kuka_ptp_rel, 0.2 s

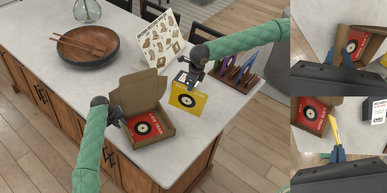R joints 110 35 -106 110 99 -78 45, 732 -65 1176, 8 2 -100, 46 -89 2, 3. L joints 72 46 -76 85 101 -79 21, 865 253 986, -10 -42 -90, -20 -88 43, 26. Torso joints 760. Base. Camera 141 614 2049, 56 -39 -73, -58 -82 0

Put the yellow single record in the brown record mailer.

R: PTP_REL {A1 -0.84, A2 -4.19, A3 1.57, A4 -3.32, A5 2.35, A6 1.29, A7 9.44}
R: GRIP(0.0)
L: GRIP(25.6)
